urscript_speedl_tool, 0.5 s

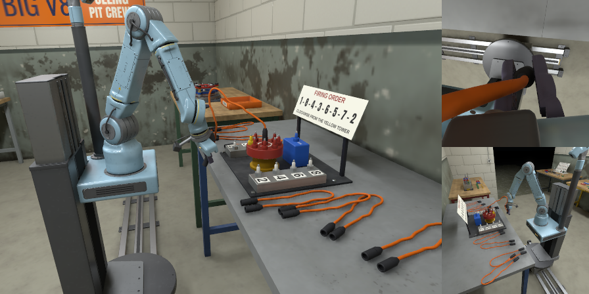R -59 384 995, 20 94 27, 46 15 -87, 17. Base. Camera 1297, -1 33 94, 100 3 0

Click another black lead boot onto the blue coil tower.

speedl(in_tool([0.201, 0.104, -0.113, 0.21, 0.16, -0.56]), a=5)
rq_move(255)
set_base([0.000, 0.000, 0.000])
